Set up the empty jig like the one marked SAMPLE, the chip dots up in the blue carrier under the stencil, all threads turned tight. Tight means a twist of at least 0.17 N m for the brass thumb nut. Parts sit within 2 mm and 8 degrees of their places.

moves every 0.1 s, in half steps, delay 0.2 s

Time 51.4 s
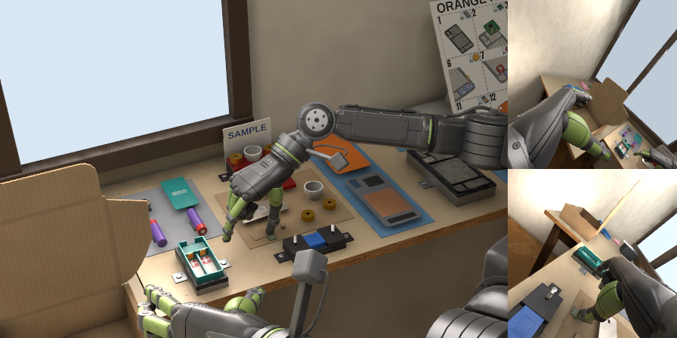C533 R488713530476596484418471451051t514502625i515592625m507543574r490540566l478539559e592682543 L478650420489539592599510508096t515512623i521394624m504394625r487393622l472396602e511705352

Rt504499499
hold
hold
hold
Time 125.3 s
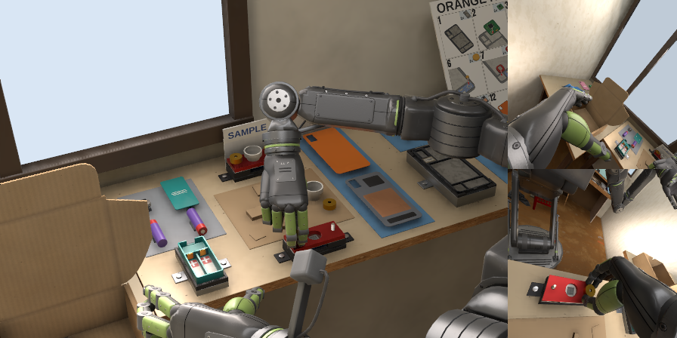C533 R507710522499600497497497400018t516528625i523561625m506562624r490540564l479539558e577667534 L477650420489539592599510508096t515512623i521394624m504394625r487393622l472396602e510705351

R502498499503606501500t500512497i499496499m500495499r500500497l500500498e593498561
R500498500501600502500t501512497r500500497l500500498
R500498500498592501500t502513497i499495499l500500498
R501498502498586501500t502515496i499494498m500493497r500501497l500501498e538462519
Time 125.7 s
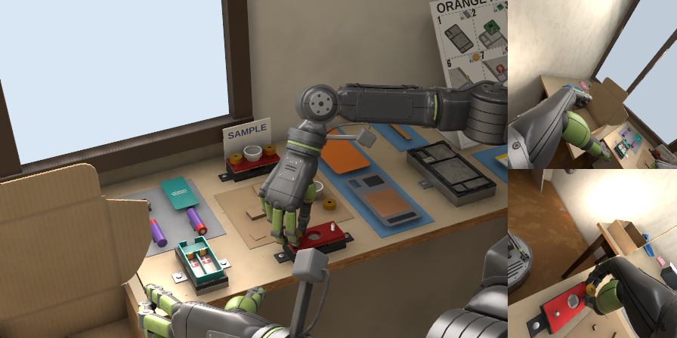C533 R507709522499600499429499429018t515529624i523561625m506562625r490540560l479540555e598668549 L478650420489539592599510508096t515512623i521394624m504394625r487393622l472396602e511705351

R503498501500584500500t502517495i499493498m499492497l500501498
R503498501500580500500l500501498e506442500
R503498501498580501500r499501499
R503498501498584501500t502514496i499494498m500493497l500501499
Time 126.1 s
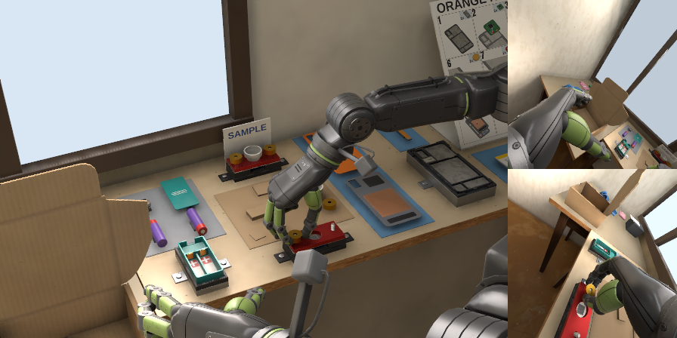C533 R507709522499600498401498484017t516529624i523561625m506562625r490541557l479541552e604659552 L478650420489539592599510508096t515512623i521394624m504394625r487393622l472396602e511705351

R503498503499590498500t501511497i499495498r500501499
R503498501499598498500t502513496i499493498m500492497r500502499e442474467
R503498501500604500500t501515495i499492497m500491496
R503498501500610500500
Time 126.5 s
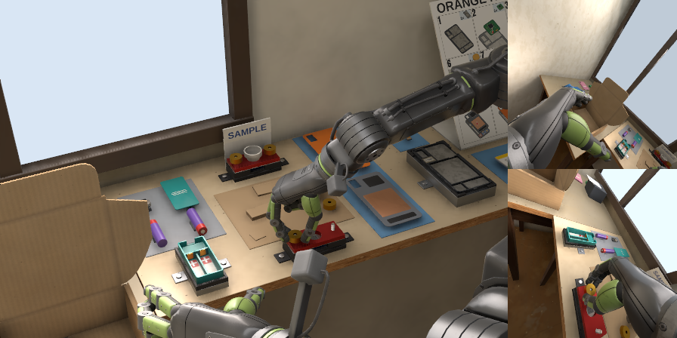C533 R507710522499600498411500545017t516530624i524562625m506563625r490542556l478542551e596653548 L478650420489539591599510508096t515512623i521394624m504394625r487393622l472396602e510705351

R503498503499612498500t501515496m500492497e418496439
R504498501499604498500t500509498i499496499m500495499
R506498500500584500500t500502500i500499500m500499500
R506498500500558500500t500499500i500502500m500502500
